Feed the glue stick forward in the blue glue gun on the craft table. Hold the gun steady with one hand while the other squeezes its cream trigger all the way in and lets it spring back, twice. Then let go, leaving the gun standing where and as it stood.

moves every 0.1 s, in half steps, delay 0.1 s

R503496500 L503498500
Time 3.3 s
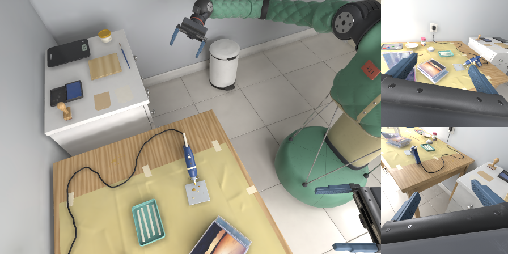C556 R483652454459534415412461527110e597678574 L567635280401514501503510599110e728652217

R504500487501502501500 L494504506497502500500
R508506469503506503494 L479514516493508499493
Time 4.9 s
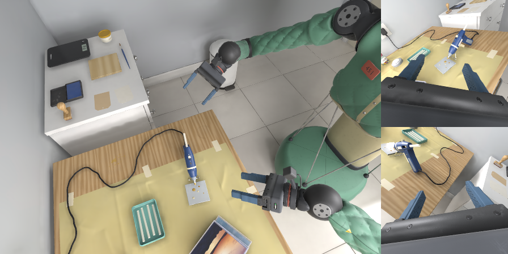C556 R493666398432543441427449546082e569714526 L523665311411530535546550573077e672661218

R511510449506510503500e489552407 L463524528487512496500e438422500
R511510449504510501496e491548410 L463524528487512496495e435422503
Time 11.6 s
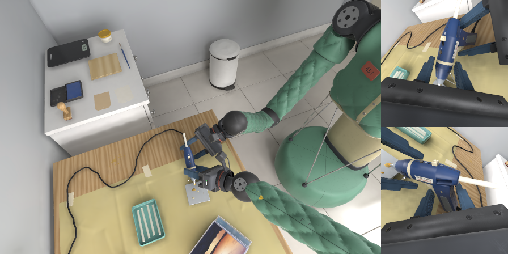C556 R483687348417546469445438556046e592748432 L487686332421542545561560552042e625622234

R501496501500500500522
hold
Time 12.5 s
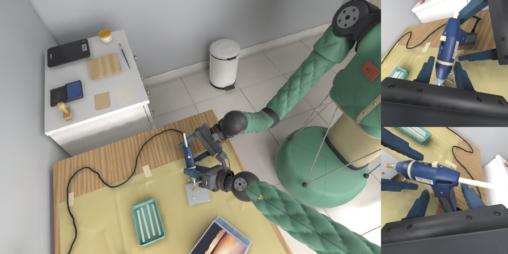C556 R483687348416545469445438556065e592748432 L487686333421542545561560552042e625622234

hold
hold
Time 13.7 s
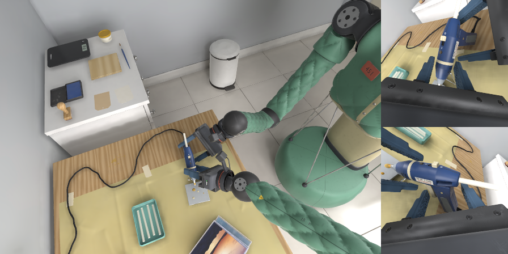C556 R483687347416545469445438556068e592747432 L487686333421542545561560552042e625622234

R521486510e521506479
R542474517e542512460 L500496503500500500524
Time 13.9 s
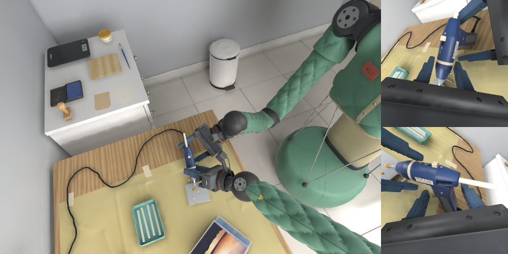C556 R484686348417545469445438556068e593748430 L487686333421542545561560552042e625622234

R564462524
R576454531
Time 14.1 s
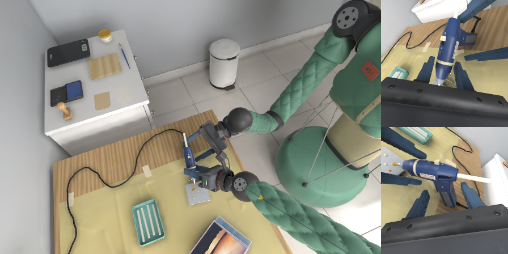C556 R491683350417545469445438556068e598750427 L487686333421542545561560552057e625622234

R582454534e521508496
R578454532e516506499
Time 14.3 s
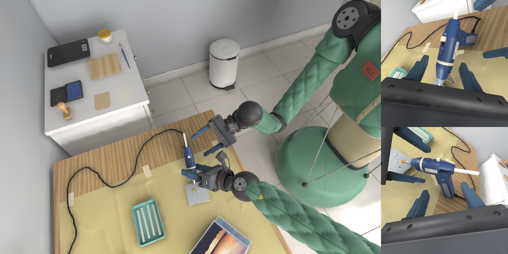C556 R500678354417545469445438556068e601751426 L487686333421542545561560552066e625622234

R562464525e511504497 L501498501
R545474517e507502496 L504496501
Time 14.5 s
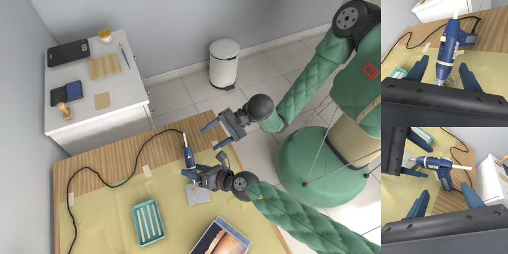C556 R507674356416545469445438557068e603751426 L487686333421542545561560552066e625622234

R524486510 L517490494
R508492506 L533482484e523472489
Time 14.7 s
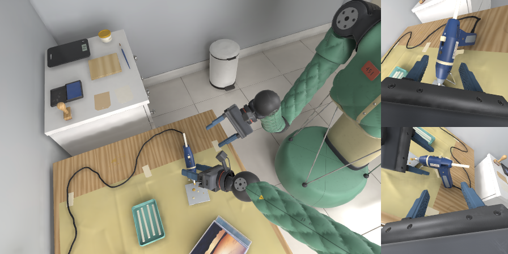C556 R510673357416545469445438556068e603752426 L489685332421542545561560552066e626621233

L549472473e540462480
L562464469e555462473
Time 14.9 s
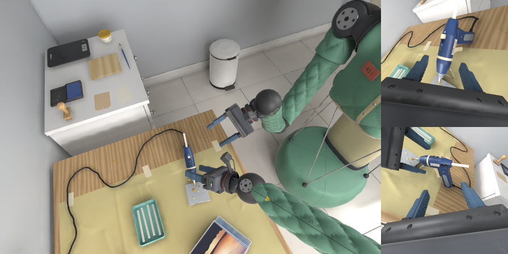C556 R510672357416545469445438556068e603752425 L494683329421541545561560552066e631617231

L566462465e562466472
L565466466e558472476
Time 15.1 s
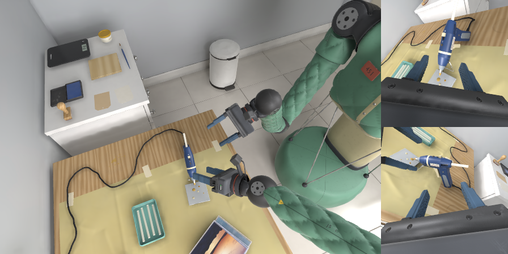C556 R510672358416545469445438556068e603752425 L501679325421541545561560552066e639613227

L549470476
L535478484
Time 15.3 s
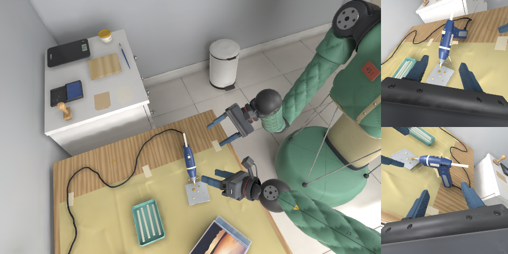C556 R510672358416545469445438556068e604751426 L507676322421541545561560552066e645610225

L518490493
R500498503
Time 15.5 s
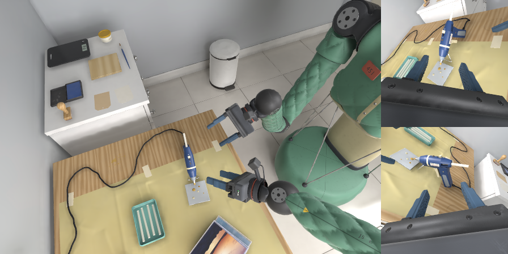C556 R510672358416545469445438556068e604751426 L509675320421541545561560552066e647609224

hold
hold
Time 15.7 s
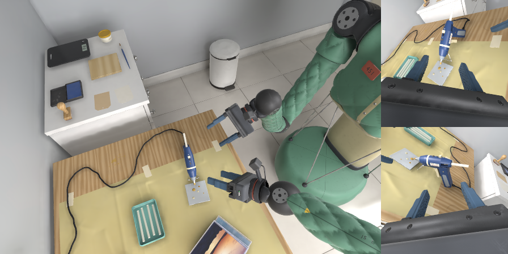C556 R510673358417545469445438556068e604751426 L509675320421542545561560552066e647609224

hold
L501496501
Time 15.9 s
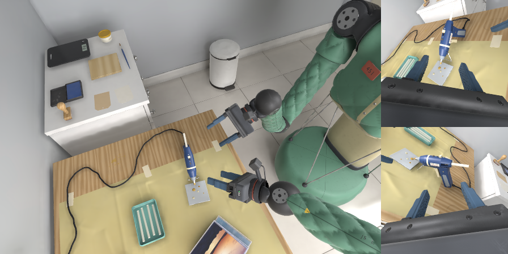C556 R510673358417545469445438556068e604751426 L509675320421542545561560552066e647609224

hold
R501496501
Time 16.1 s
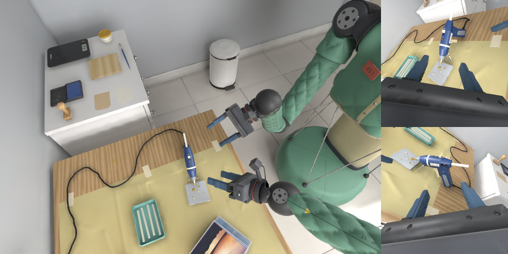C556 R510672358416545469445438556068e604751426 L509675320421542545561560552066e647609224

hold
hold
